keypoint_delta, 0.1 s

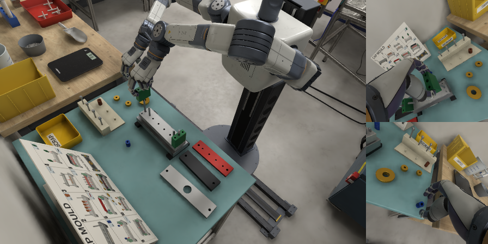R -203 806 902, -1 100 0, -82 0 -57, 40, tips 15 19 124, 24 74 126, 6 75 125, -10 40 66, -21 39 59. L -125 661 663, -1 100 0, 73 1 68, 51, tips 15 -13 124, 23 -78 125, 6 -78 125, -10 -43 56, -22 -42 51. Base. Camera 1709, 4 79 61, 100 -5 0

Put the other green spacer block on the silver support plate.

R500500500t500500500m500501500r500500500l501500500 L500503500489500490511500510t501481497i499509499m500509498r500500500l500500500 B500500500
